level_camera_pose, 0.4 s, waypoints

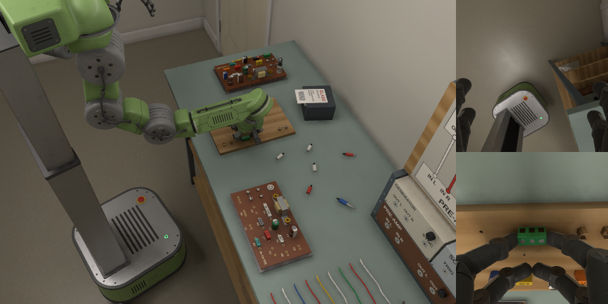R 52 1086 981, -13 92 37, -94 0 -35, 25, tips 18 -20 146, 18 21 147, -18 7 142, -18 -8 142. L -400 934 1537, 0 100 0, 100 0 -1, 126, tips 18 74 147, 18 -74 147, -18 -74 147, -18 74 147. Base. Camera 1124, -1 77 63, 100 1 0
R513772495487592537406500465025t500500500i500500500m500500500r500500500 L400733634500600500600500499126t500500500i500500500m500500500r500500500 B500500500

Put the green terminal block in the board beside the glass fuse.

R514761490492592538402500478010t500510497i500485496r500501500 L400734634
